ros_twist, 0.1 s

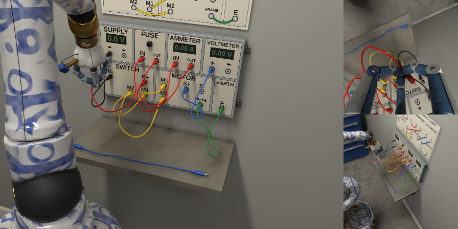R 512 167 1064, 31 8 -95, 73 62 30, 0, tips 0 -1 132, 9 6 133, -9 6 132. Base. Camera -290 -312 1456, 85 25 -47, 30 -95 5

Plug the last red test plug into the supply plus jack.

twist: {linear: {x: 0.139, y: 0.001, z: 0.016}, angular: {x: 0.38, y: -0.15, z: -0.55}}
gripper: {position: 0.000}
thumb: {thumb_x: 0.000, thumb_y: 0.000, thumb_z: 0.000}
index: {index_x: 0.010, index_y: 0.005, index_z: 0.005}
middle: {middle_x: -0.010, middle_y: 0.005, middle_z: 0.005}
cmd_vel: {linear: {x: 0.000, y: 0.000}, angular: {z: 0.00}}
